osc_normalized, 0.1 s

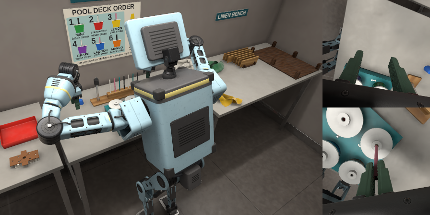R 406 -95 228, 0 0 -100, 73 -68 0, 7. L 331 409 265, 0 0 -100, 100 6 0, 46. Base. Camera -671 648 1086, 59 -49 -64, -58 -81 9

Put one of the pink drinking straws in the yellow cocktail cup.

[0.001, 0.005, -0.051, 0.000, 0.000, 0.000, 1.00, 0.000, 0.000, 0.000, 0.000, 0.000, 0.000, 0.16, 0.000, 0.000, 0.000]
